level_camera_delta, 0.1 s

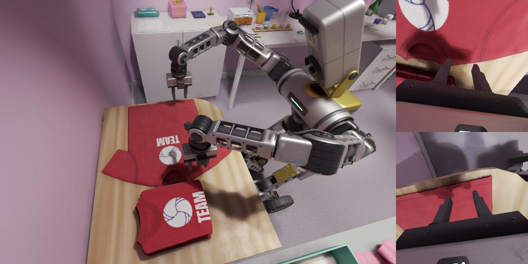R -60 600 701, 0 100 0, 97 0 23, 45. L 30 602 324, 0 100 0, 97 0 23, 45. Base. Camera 1455, 4 78 62, 100 -5 0

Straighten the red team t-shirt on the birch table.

R500502500 L499502500 B500500500
